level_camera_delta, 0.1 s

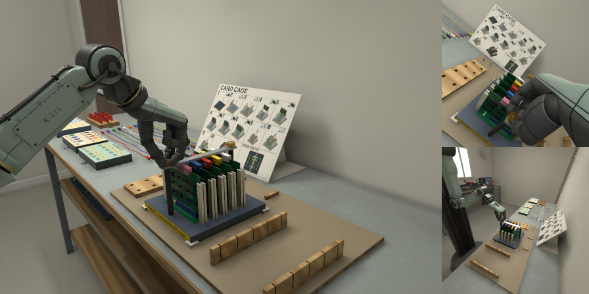R -141 264 718, 0 100 5, 73 -3 68, 8, tips 11 45 146, 34 73 149, 7 71 148, -13 50 68. Base. Camera 447, -1 32 95, 100 4 0

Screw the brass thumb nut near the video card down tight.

R500500502500520499492t516521493i494486495m501489496r500501499 B500500500
